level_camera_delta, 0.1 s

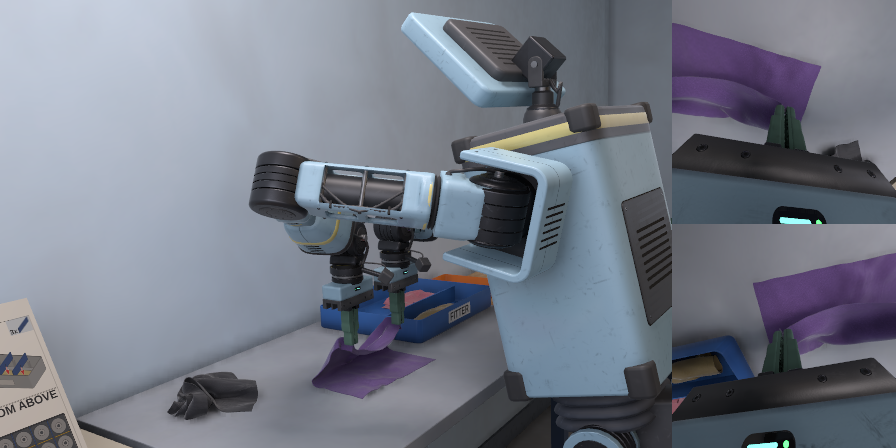R 117 437 1556, 0 100 0, -60 0 -80, 2. L 10 435 1418, 1 100 1, -61 1 -79, 2. Base. Camera 534, -1 14 99, 100 5 0

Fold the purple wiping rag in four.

R508506494500500500498 L506506494500501500498 B500500500
